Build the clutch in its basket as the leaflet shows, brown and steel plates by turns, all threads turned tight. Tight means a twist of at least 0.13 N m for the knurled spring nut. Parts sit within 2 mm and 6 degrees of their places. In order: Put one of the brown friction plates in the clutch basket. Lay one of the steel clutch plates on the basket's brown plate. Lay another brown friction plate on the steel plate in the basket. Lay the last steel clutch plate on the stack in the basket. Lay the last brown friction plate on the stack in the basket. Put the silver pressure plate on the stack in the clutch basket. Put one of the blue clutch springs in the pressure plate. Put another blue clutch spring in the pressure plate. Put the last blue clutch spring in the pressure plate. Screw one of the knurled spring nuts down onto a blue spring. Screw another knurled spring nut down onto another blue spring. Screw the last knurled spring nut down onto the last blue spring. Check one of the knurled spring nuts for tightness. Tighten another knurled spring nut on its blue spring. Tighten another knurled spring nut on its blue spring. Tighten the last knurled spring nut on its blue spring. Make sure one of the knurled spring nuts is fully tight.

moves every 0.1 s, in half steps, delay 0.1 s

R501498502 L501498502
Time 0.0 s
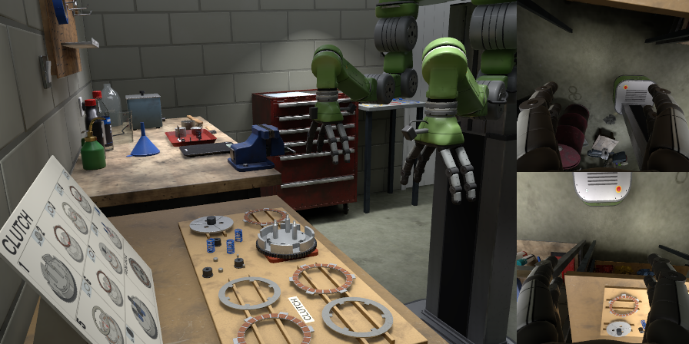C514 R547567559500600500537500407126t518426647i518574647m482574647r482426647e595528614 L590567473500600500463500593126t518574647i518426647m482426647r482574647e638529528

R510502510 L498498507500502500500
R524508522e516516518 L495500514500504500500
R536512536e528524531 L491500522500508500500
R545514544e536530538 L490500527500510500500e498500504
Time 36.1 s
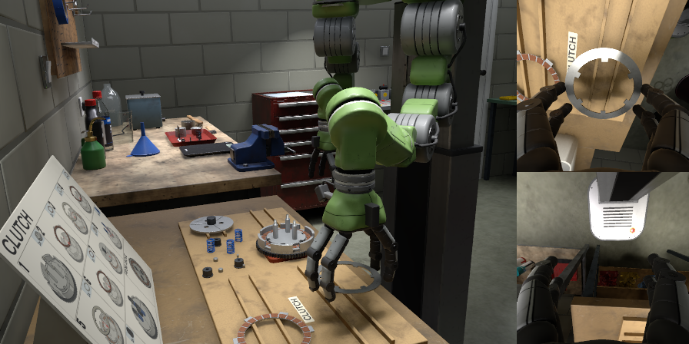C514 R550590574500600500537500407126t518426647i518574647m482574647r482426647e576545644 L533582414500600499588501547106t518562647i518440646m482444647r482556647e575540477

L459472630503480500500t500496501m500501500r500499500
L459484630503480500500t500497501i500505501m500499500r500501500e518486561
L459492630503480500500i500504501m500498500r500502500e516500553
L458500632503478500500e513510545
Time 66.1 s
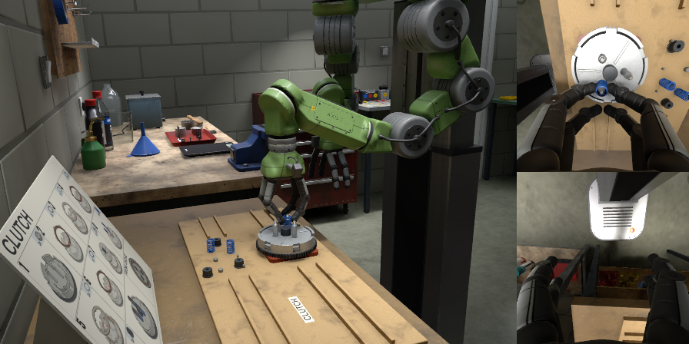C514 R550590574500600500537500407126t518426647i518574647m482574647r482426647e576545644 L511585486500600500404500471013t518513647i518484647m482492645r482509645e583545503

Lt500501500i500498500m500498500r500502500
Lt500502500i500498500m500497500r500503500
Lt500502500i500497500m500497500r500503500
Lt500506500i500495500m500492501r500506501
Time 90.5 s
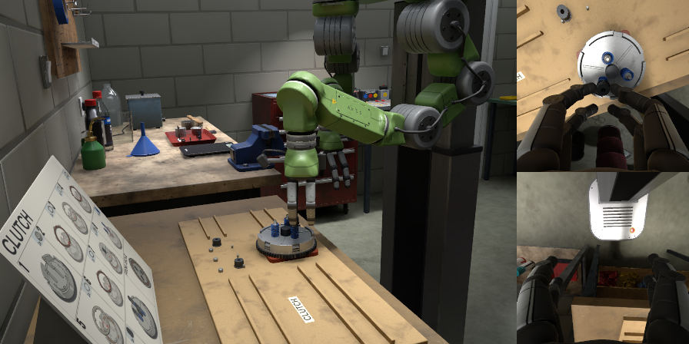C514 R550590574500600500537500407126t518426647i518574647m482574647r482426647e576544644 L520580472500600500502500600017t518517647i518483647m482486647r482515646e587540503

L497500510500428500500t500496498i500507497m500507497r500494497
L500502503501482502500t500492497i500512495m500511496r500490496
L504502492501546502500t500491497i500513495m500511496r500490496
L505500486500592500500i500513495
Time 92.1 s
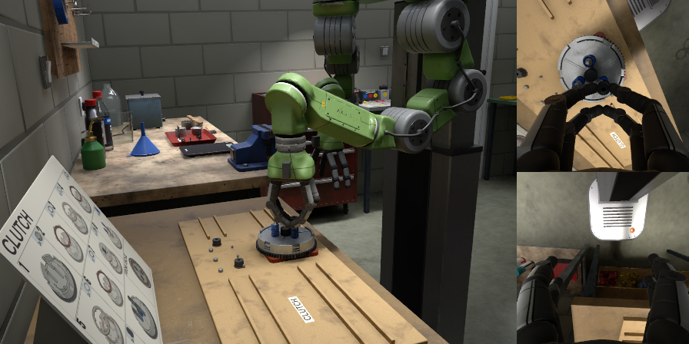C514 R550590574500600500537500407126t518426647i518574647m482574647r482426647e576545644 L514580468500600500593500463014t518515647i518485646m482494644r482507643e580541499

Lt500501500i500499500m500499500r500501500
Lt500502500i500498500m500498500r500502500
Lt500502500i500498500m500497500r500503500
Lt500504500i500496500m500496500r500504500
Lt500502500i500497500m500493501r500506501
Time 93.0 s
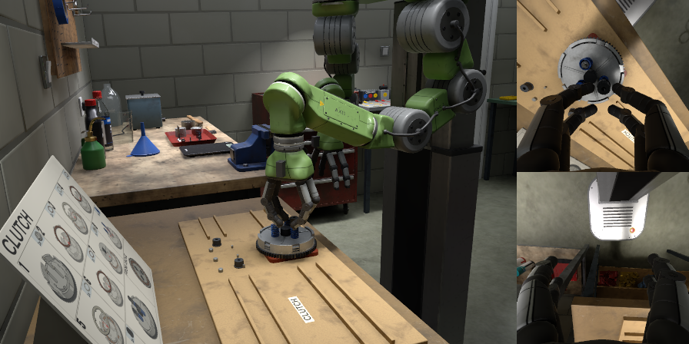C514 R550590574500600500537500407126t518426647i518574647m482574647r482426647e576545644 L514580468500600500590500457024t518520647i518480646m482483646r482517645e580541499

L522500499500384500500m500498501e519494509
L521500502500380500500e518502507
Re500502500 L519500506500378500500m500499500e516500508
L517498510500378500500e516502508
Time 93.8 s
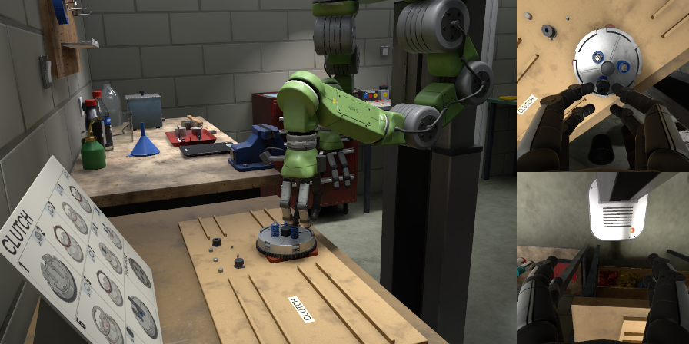C514 R550590574500600500537500407126t518426647i518574647m482574647r482426647e576546644 L520580471500600500534500594022t518519647i518481646m482481647r482519646e587539502

L501500519500378500500t500494500i500504500m500505500r500496500e505500504
Re500502500 L497500517500388500500t500499499i500505500m500504500r500496500e502494503
L497502510500428500500t500497498i500503499m500502499r500499499e501494502
L498502501500480500500t500494497i500508497m500506497r500495498
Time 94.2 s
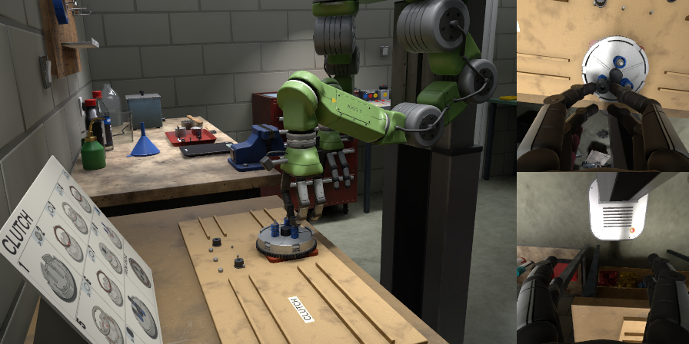C514 R550590574500600500537500407126t518426647i518574647m482574647r482426647e576546644 L520580475500600500456500590017t518516647i518483647m482487647r482514646e588539503

L504502492500546500500t500490497i500511495m500509496r500491496
L504500485500594500500
L503500480500616500500t500491497i500512496m500506498
L500500480500620500500t500490496i500513495m500504498r500496498
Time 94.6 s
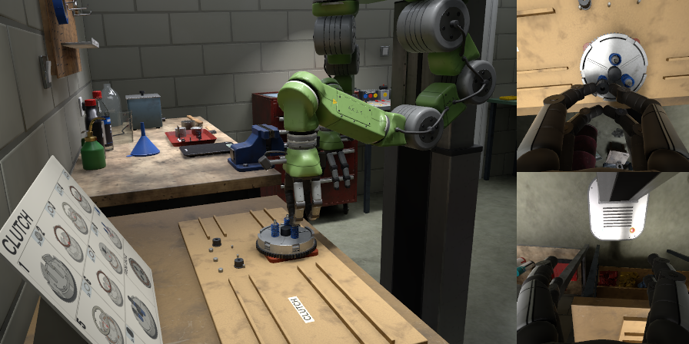C514 R550590574500600500537500407126t518426647i518574647m482574647r482426647e576546644 L521580473500600500492500600015t518515647i518484646m482494643r482507643e588540503

Re500502500 L494500482500622500500e487506492
Re500504500 L490500483500622500500e486496491
L487500485500622500500e484494492
L485500489500622500500e484496492
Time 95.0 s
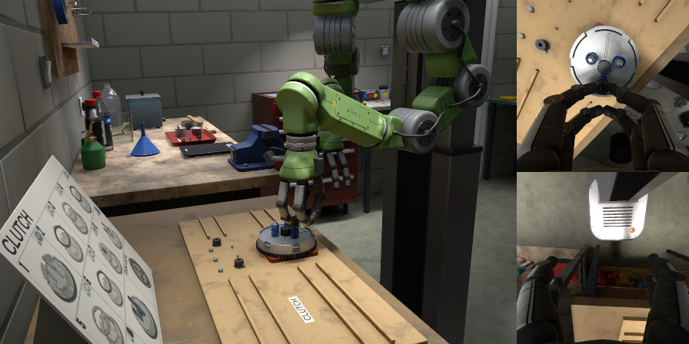C514 R550590574500600500537500407126t518426647i518574647m482574647r482426647e576546644 L519580469500600500571500571014t518514647i518484646m482494643r482507643e586542501

L482500493500622500500e484498492
L482500499500620500500e485498493
L482500503500622500500e486498495
L483500507500614500500t500493497i500510496m500502499r500497499e488500497
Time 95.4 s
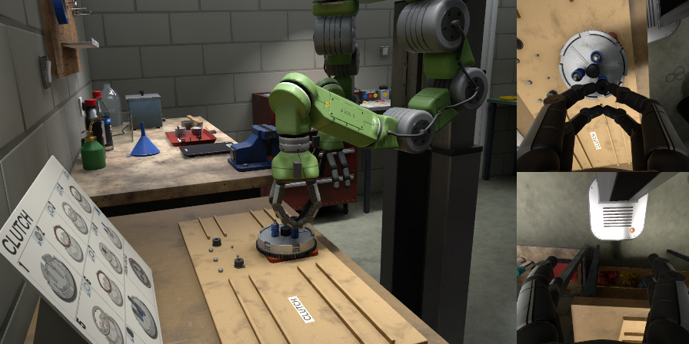C514 R550590574500600500537500407126t518426647i518574647m482574647r482426647e575546644 L516580468500600500600500493014t518514647i518484646m482494643r482507643e582541500

L489498505498572501500t500498499i500504499m500501500r500499500
L500496503498518501500t500501500i500499500m500499500r500501500
L510496500500454500500t500501500i500498500m500499500r500501500
L516498498500406500500t500501500i500498500m500498500r500502500
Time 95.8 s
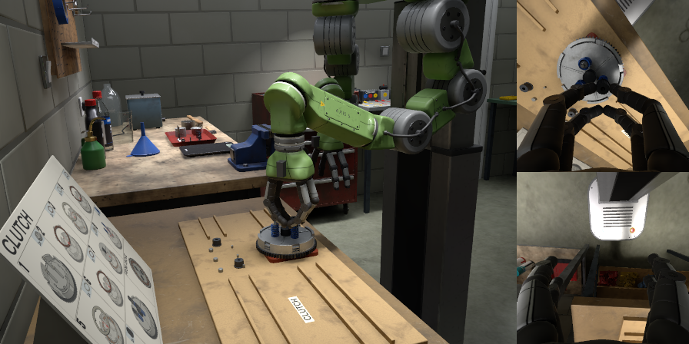C514 R550590574500600500537500407126t518426647i518574647m482574647r482426647e575546644 L514580468500600500590500457017t518516647i518483647m482493643r482508643e580541499

L519500499500382500500t500502500i500498500m500497500r500503500e518490507
L521500502500378500500t500503500i500497500m500496500r500504500e518502507
L519500506500380500500t500503500i500498500m500495501r500504501e516504508
L516498508500380500500i500499500m500493502r500506502e516502508
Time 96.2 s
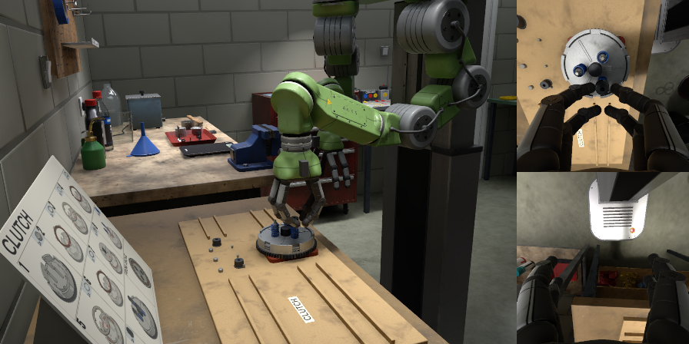C514 R550590574500600500537500407126t518426647i518574647m482574647r482426647e576546644 L518580468500600500593500536022t518519647i518480646m482490643r482511643e584539500

L514500512500378500500m500492502r500507502e513504508
L512500516500378500500t500496500i500502500m500497503r500503503e513504508
L509500518500380500500t500494500i500505500m500501502r500499502e512502506
L503498518500380500500m500502501r500498501e509500506
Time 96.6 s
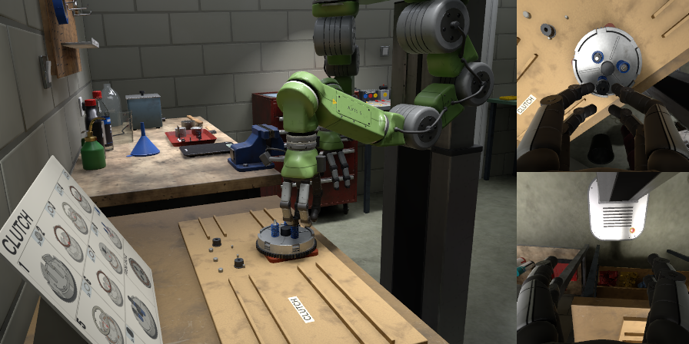C514 R550590574500600500537500407126t518426647i518574647m482574647r482426647e575547644 L520580471500600500534500594021t518518647i518481646m482483646r482517646e587540502

L500500517500378500500t500495500i500505500m500504500r500495500e506494505
L497500517500386500500t501497499i500503499m500503499r500497499e505494504
L497502510500428500500t501493497i500507497m500508497r500493497e501498502
L498502501500482500500t500490495i500512495m500511495r500489495e500504500
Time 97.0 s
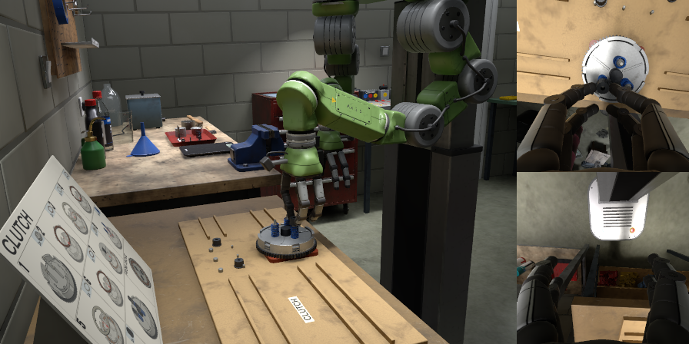C514 R550590574500600500537500407126t518426647i518574647m482574647r482426647e576546644 L520580475500600500455500590016t518515647i518483647m482487646r482513646e588539503

L504502492500546500500m500510496
L505500484500592500500t500490496i500513495m500507497r500492497
L503500480500616500500r500495498
L500500480500622500500
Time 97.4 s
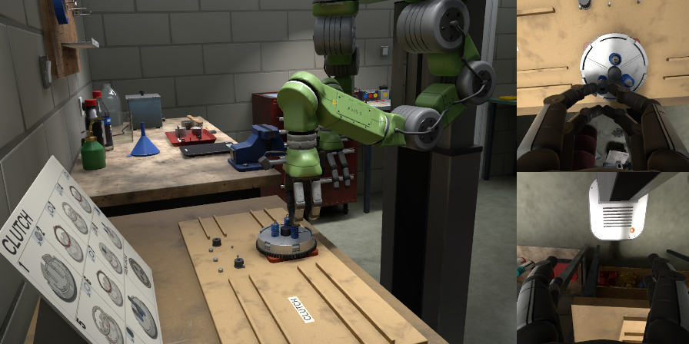C514 R550590574500600500537500407126t518426647i518574647m482574647r482426647e575546644 L521580473500600500492500600014t518514646i518484646m482494643r482506643e588541503

Re500502500 L496500481500622500500e487504492
L490500483500620500500e487494492
L488500487500620500500e486492491
L485500489500622500500e484496492
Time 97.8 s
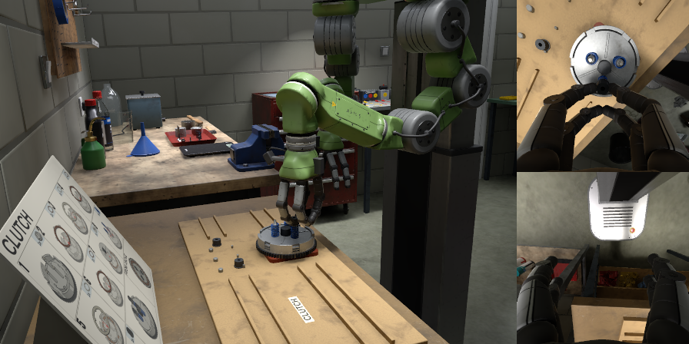C514 R550590574500600500537500407126t518426647i518574647m482574647r482426647e575547644 L519580469500600500570500571014t518514647i518484646m482494643r482506643e585542501

L482500493500622500500e484498492
L482500499500622500500e485498493
L481500501500622500500e486498495
L484500505500614500500t500493498i500510497m500504499r500496499
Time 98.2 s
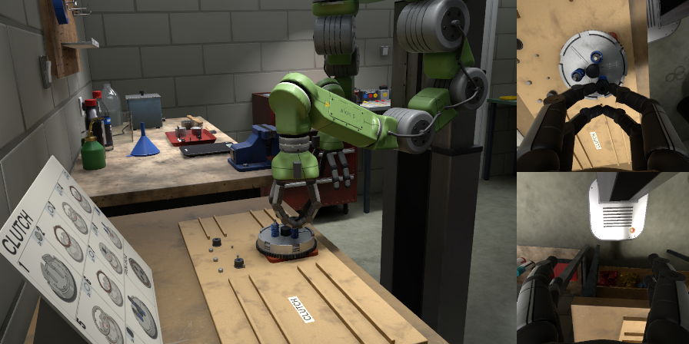C514 R550590574500600500537500407126t518426647i518574647m482574647r482426647e575546644 L516580468500600500600500493014t518514646i518484646m482494643r482506643e582541500

L490498507500572500500t500497499i500503499m500501499r500499499
Lt500501500i500499500m500499500r500501500
L501498502m500499500r500501500
Lt500501500i500498500m500498500r500502500
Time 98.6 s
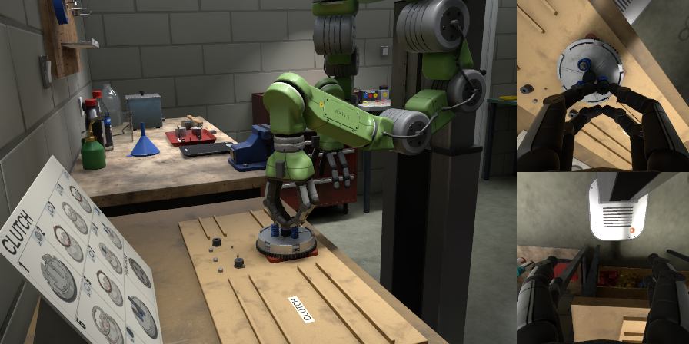C514 R550590574500600500537500407126t518426647i518574647m482574647r482426647e575546644 L514580468500600500588500452017t518516647i518483646m482493644r482508644e580542499

Lt500502500i500497500m500497500r500503500
Lt500504499i500496500m500496500r500504500
L503498500500498500500i500497500
Lt500502500i500499500m500493502r500506502
L502500499500492500500i500501500m500493502r500507502
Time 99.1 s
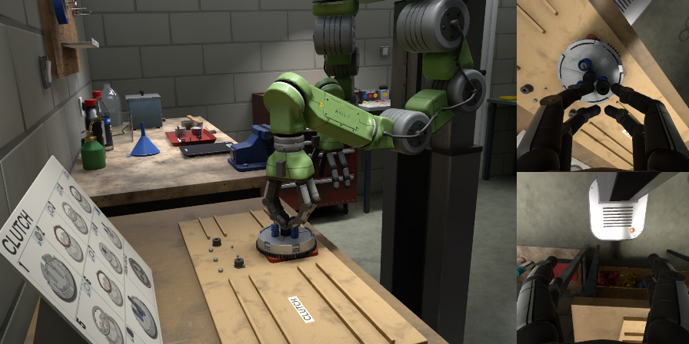C514 R550590574500600500537500407126t518426647i518574647m482574647r482426647e575546644 L514580468500600500588500452024t518519646i518479646m482489644r482511644e580542499

L508500497500452500500i500501500m500493502r500507502
L515498497500408500500
L519498499500384500500m500497501r500503501e520486507
L521500502498380501500m500498501r500502501e519498509
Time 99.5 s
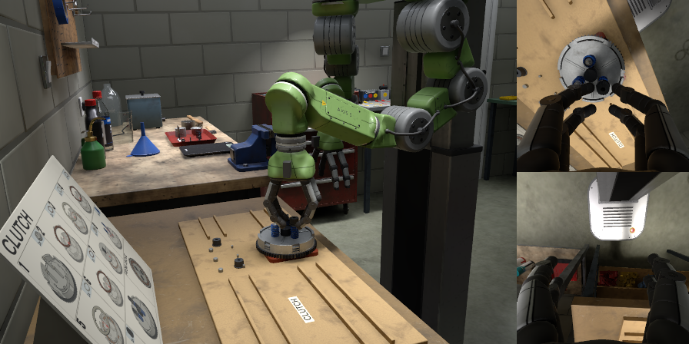C514 R550590574500600500537500407126t518426647i518574647m482574647r482426647e575546644 L515580468500600500599500483024t518520647i518480646m482482646r482518646e582539500

L519500506500380500500e519506509
L517500510500378500500e516504508
L514500512500378500500e516502508
L512500516500378500500t500497500i500502500m500503500r500497500e514500509
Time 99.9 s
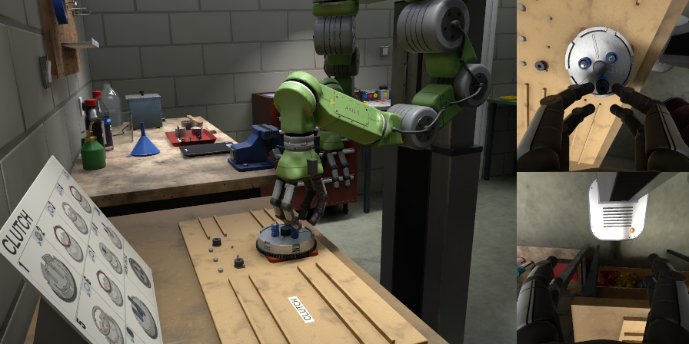C514 R550590574500600500537500407126t518426647i518574647m482574647r482426647e575547644 L519580469500600500577500564024t518520647i518480646m482480647r482520647e585540501

L507498517500378500500t500494500i500504500m500505500r500495500e510502507
L504500519500380500500i500504500e509502506
Re500502500 L500500517500380500500t500495500i500504500m500505500r500495500e506498505
Re500504500 L496500515500386500500t500498500i500501500m500501500r500499500e505494504
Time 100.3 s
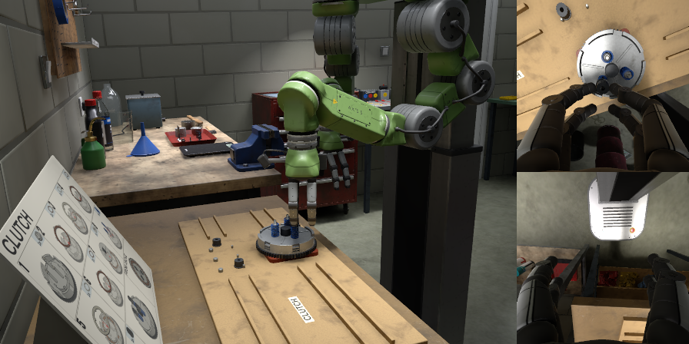C514 R550590574500600500537500407126t518426647i518574647m482574647r482426647e575547644 L521580472500600500502500600017t518516647i518482646m482484647r482516647e588540503

L497500510500428500500t500495498i500506498m500505498r500495498e501496502
L500502503500482500500t500491496i500510496m500509496r500491496
L504502492500546500500i500511496m500510496r500490496
L504502485501592502500t500493497i500509497m500505498r500495498
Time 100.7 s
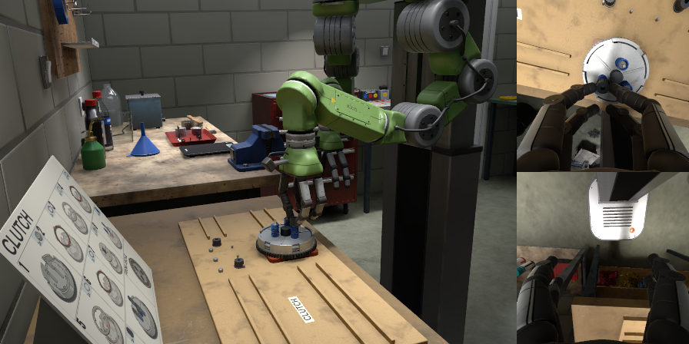C514 R550590574500600500537500407126t518426647i518574647m482574647r482426647e575547644 L520580475500600500453500588015t518515647i518484646m482489645r482511645e588539503

L503500480500616500500t500492497i500510496m500503499r500497499
L500500480500620500500i500512496m500503499r500497499
Re500502500 L494500482500622500500t500491496i500512495m500504498r500496498e487504492
Re500504500 L490500483500622500500e487494492
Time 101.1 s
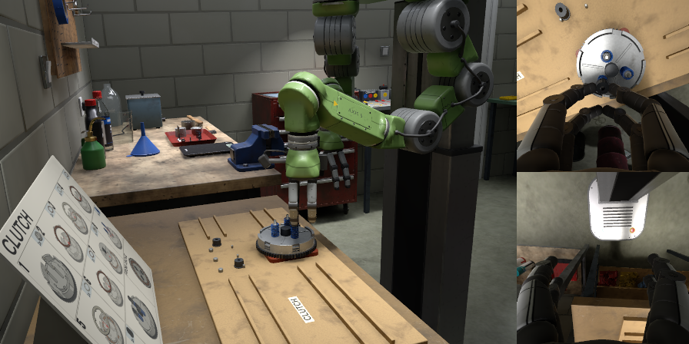C514 R550590574500600500537500407126t518426647i518574647m482574647r482426647e575547644 L521580471500600500524500597014t518514647i518484646m482493643r482507643e587543502

L488500487500622500500e487494492
L485500489500620500500e484496492
L482500493500622500500e484496492
L482500499498622501500e485496493
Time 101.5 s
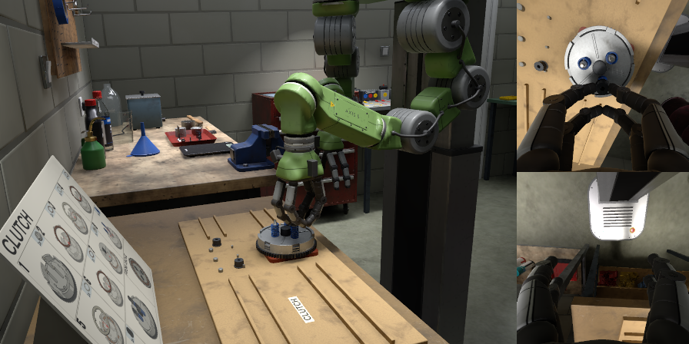C514 R550590574500600500537500407126t518426647i518574647m482574647r482426647e575548643 L518580468500600500589500545014t518514646i518484646m482494643r482506643e584542500

L482500503498622501500e486498495
L485500506500612500500t500493498i500509497m500503499r500497499e488498497
L490498507500572500500t500498499i500503499m500501499r500499499e492498499
L498496504500518500500t500501500i500499500m500499500r500501500
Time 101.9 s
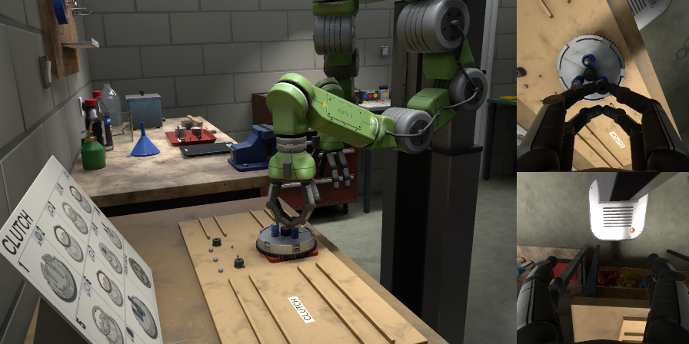C514 R550590574500600500537500407126t518426647i518574647m482574647r482426647e575547643 L514581468500600500593500463014t518514646i518484646m482494643r482506643e581541499

L509496498500454500500t500501500i500498500m500499500r500501500
Re500502500 L518498497500406500500t500501499i500498500m500498500r500502500e514488505
L519498499500384500500t500502499i500497500m500497500r500503500e518496507
Re500502500 L520500503500380500500t500503500i500497500m500496500r500504500e518500507
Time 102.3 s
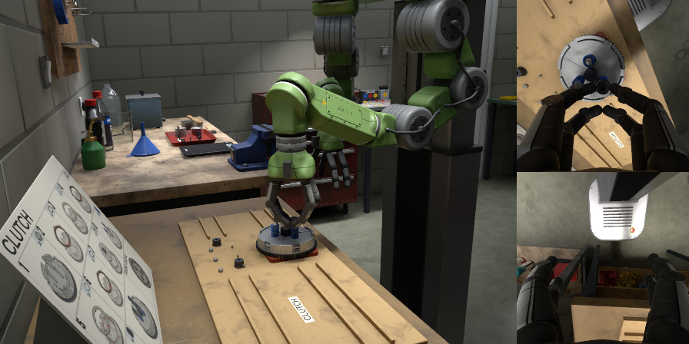C514 R550590574500600500537500407126t518426647i518574647m482574647r482426647e575548643 L515580468500600500599500483018t518517647i518482646m482492643r482508643e582539500

L519500506500378500500m500494501r500506501e519500509
L517500510500378500500i500499500m500493502r500507502e516504508
L514500512500378500500i500501500m500493502r500507502e514504509
L512500516500380500500t500497500i500501501m500498503r500502503e513502508
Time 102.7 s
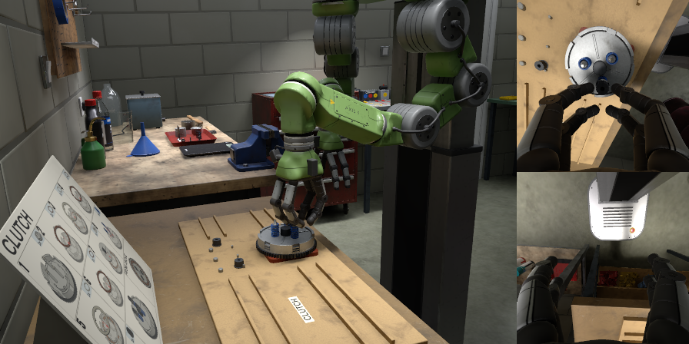C514 R550590574500600500537500407126t518426647i518574647m482574647r482426647e575548643 L519580469500600500577500564024t518519647i518479646m482487644r482513644e585539501

L507498517500380500500t500495500i500507501m500501502r500499502e510500507
L504500519500378500500i500504500e509500506
L500500517500378500500t500495500i500505500m500505500r500496500e505500504
Re500502500 L497500517500386500500t500498499i500503499m500503499r500497499e504494505
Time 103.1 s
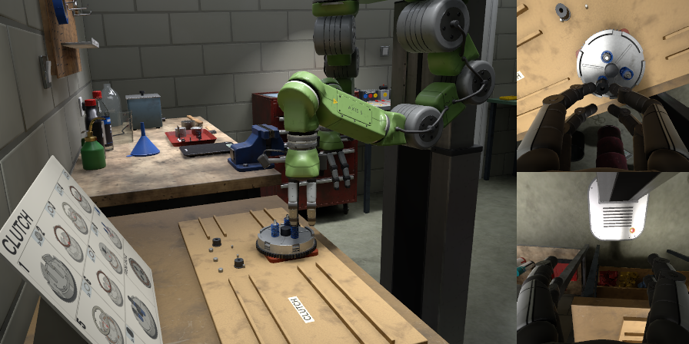C514 R550590574500600500537500407126t518426647i518574647m482574647r482426647e575548643 L521580472500600500502500600017t518516647i518483647m482484647r482515647e588540503

L497500510500428500500t500495498i500508497m500507497r500493497
L498502501500482500500t501491496i500513495m500510495r500489495
L504502492500546500500i500512495r500491496
L504502485501594502500t501495498i500507498m500501500r500499500
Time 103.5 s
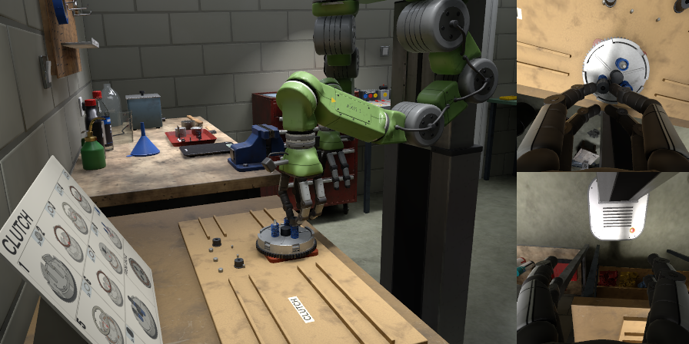C514 R550590574500600500537500407126t518426647i518574647m482574647r482426647e575548643 L520580475500600500453500588015t518515647i518484646m482491644r482509644e588539503

L503500480500618500500t500495498i500508497m500500501r500500501
L499500481500622500500t500494498i500509497m500502500r500499500
Re500502500 L494502482500620500500t499492497i500511496m500504498r500496498e487506492
L491500484500620500500i500512496m500505498r500495498e487498492
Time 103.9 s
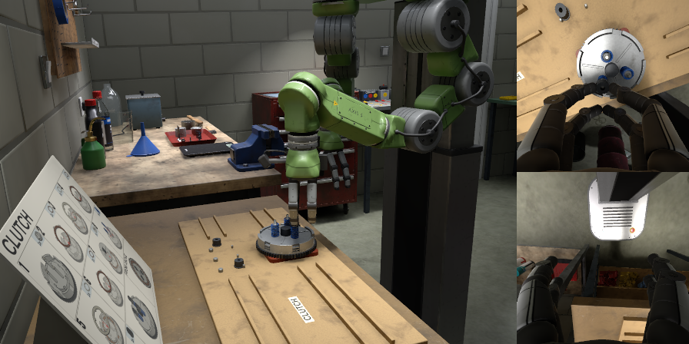C514 R550590574500600500537500407126t518426647i518574647m482574647r482426647e575548643 L521580471500600500525500597015t519515646i518484646m482493644r482507644e587542502

Re500504500 L488500487500622500500t500491496i500513495r500495497e486494491
L485500489500622500500m500504498r500495498e484498492
L482500493500622500500e485496493
L483500497498622501500e485496493
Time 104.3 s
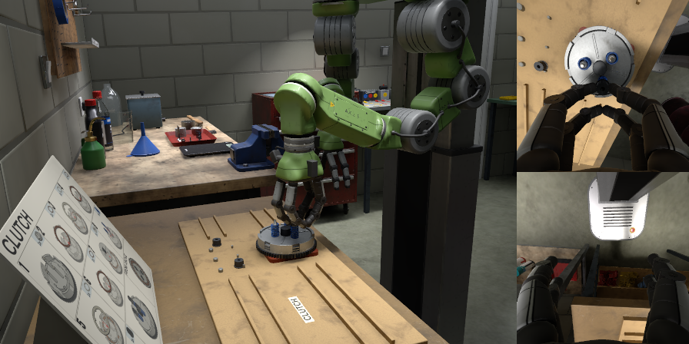C514 R550590574500600500537500407126t518426647i518574647m482574647r482426647e575549643 L518581468500600500589500545014t518514646i518484646m482494644r482506643e584542500

L481500501498622501500e486498495
L484500505500614500500t500494498i500510497m500503499r500497499e488502497
L490498507500572500500t500498499i500503499m500501499r500499499
L498496504t500501500i500499500m500499500r500501500
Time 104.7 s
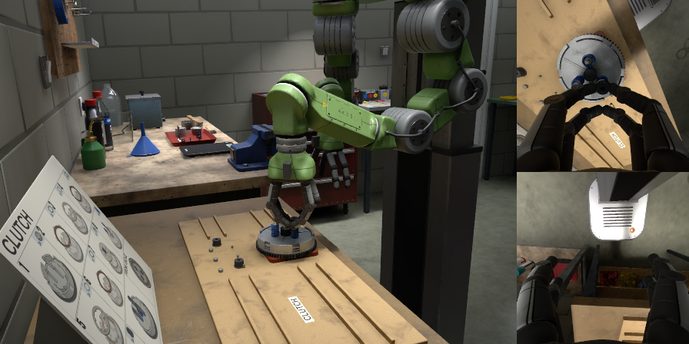C514 R550590574500600500537500407126t518426647i518574647m482574647r482426647e575549643 L514581468500600500593500463014t519514646i518484646m482494644r482506644e581541499

Lt500501500i500498500m500499500r500501500
Lt500501500i500498500m500498500r500502500
L503498500500498500500t500502500i500498500m500497500r500503500
Lt500503500i500497500m500496500r500504500
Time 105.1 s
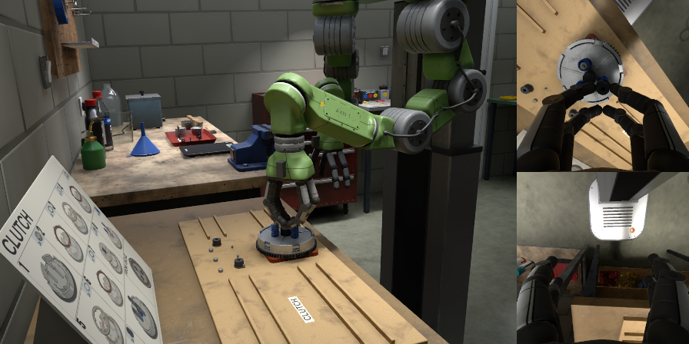C514 R550590574500600500537500407126t518426647i518574647m482574647r482426647e575549643 L514580468500600500588500452018t519517646i518482646m482492644r482508644e580541499

Li500498500m500495501r500505501
L502500499500492500500m500493502r500507502
L508500497500452500500m500493502r500507502
L516500495500408500500m500494502r500506502
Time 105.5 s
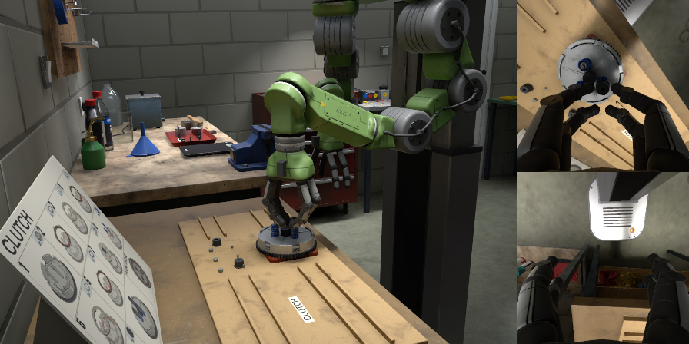C514 R550590574500600500537500407126t518426647i518574647m482574647r482426647e575549643 L514580468500600500589500454023t519519646i518480646m482487644r482513644e581541499

L522500499500384500500m500496501r500505501e519488509
L520498503500380500500t500501500m500497501e518498507
L518498507500378500500e516502508
L517500510500378500500e516504508
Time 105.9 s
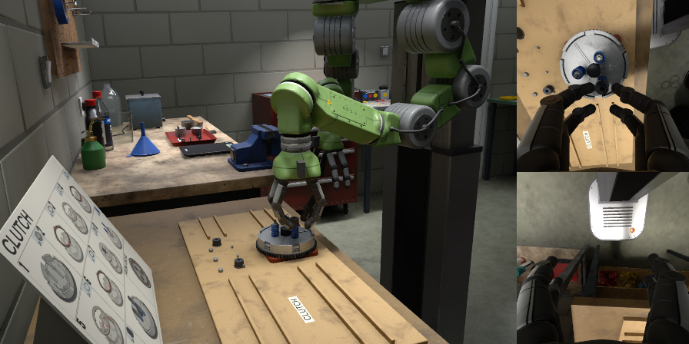C514 R550590574500600500537500407126t518426647i518574647m482574647r482426647e575549643 L517580468500600500597500526023t519520646i518480646m482481646r482519646e584539501

L514500512500380500500e516504508
L511500515500380500500t500498500i500502500m500503500r500498500e513502508
L509500518500378500500t500495500i500505500m500505500r500496500e510498507
L504500519500378500500e509498506
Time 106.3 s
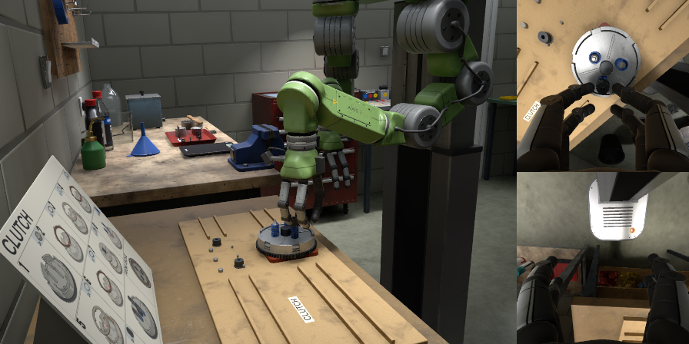C514 R550590574500600500537500407126t518426647i518574647m482574647r482426647e575549643 L520580470500600500544500590024t519520646i518480646m482481647r482520646e587539502

L501500519500378500500t500495500i500505500m500505500r500496500e505498504
L497498517500386500500t500496500i500499500m500504500r500496500e502496503
L497500510500428500500t500501500r500496500e501494502
L498502501500482500500t500497499i500505498m500503499r500497499
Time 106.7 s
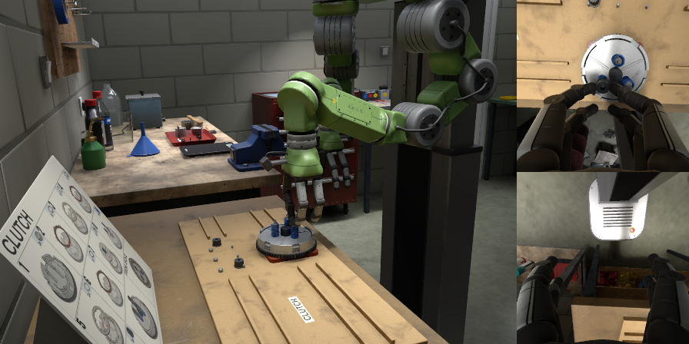C514 R550590574500600500537500407126t518426647i518574647m482574647r482426647e575549643 L520580474500600500462500592017t519516647i518483647m482486647r482515646e589539503

L504502492500546500500t500493497i500511496m500507496r500494497
L505502484501594502500t500492497i500512496m500508496r500493497
L503500480501616502500t500494498i500509497m500505498r500496498
L499500481500620500500t500493497i500510497m500503499r500497499
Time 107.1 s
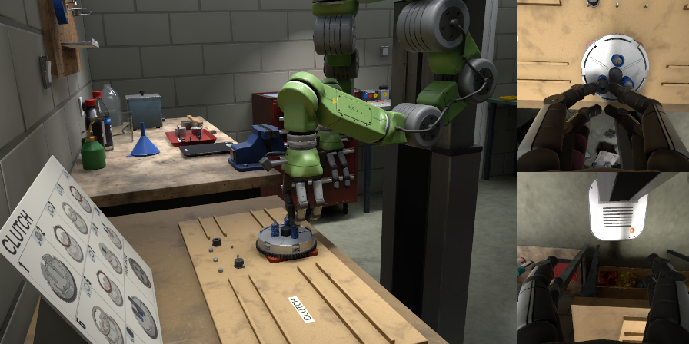C514 R550590574500600500537500407126t518426647i518574647m482574647r482426647e575548643 L521581473500600500482500598015t519515646i518484646m482493644r482509644e588540503

L494500482499622498500t500492497i500511496m500503499r500497499e486506491
L491500484499622498500i500513495m500504498r500496498e487500492
L488500487500622500500t500491497i500514495m500505498r500495498e487496492
L486500491500622500500e487498492
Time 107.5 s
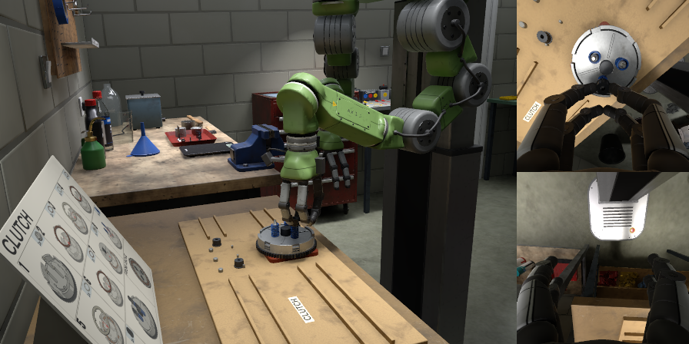C514 R550590574500600500537500407126t518426647i518574647m482574647r482426647e575548643 L520581469500600500562500578014t519515646i518484646m482494643r482508644e586542501

L484500495500622500500e485498493
L483500497500622500500e485496493
L482500503500622500500e486496495
L485500506500612500500t500494498i500511497m500503499r500497499e490496497
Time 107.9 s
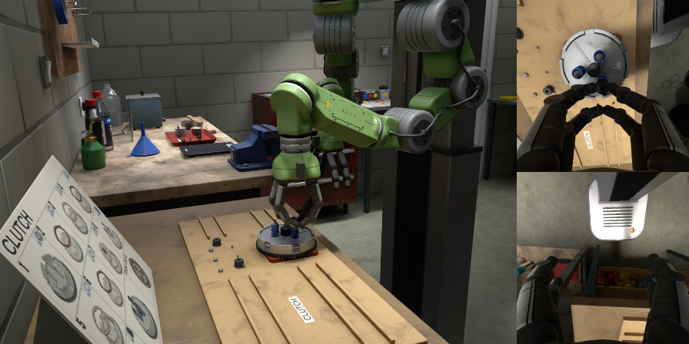C514 R550590574500600500537500407126t518426647i518574647m482574647r482426647e575548643 L516581468500600500600500503014t519514646i518484646m482495643r482507643e582541500

L492498506500572500500t500498499i500504499m500501500r500499500e494496499
L501496504500518500500t500501500i500499500m500499500r500501500
L510498500500454500500t500501500i500499500m500499500r500501500
Re500502500 L516498498500406500500t500502500i500498500m500498500r500502500e515488507
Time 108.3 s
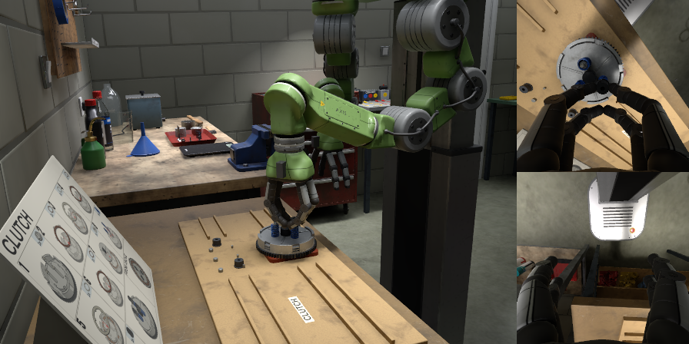C514 R550590574500600500537500407126t518426647i518574647m482574647r482426647e575548643 L514580468500600500589500454016t519515647i518483647m482494644r482508644e581540499

L520498500500384500500t500502500i500498500m500497500r500503500e516498505
L521498502500380500500t500504500i500496500m500496500r500504500e518502507
L519500506500378500500t500503500e519502509
Re500502500 L516500508500378500500m500497500r500503500e516498508
